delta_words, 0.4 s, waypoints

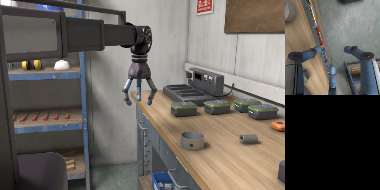R -12 246 983, -1 100 0, -88 -1 47, 69, tips 0 -43 146, 37 21 147, -37 21 147. Camera 1231, 0 22 97, 100 0 0

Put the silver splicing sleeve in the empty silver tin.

R right 171 near 47 cw 14 open 1t500500500i500500500m500500500
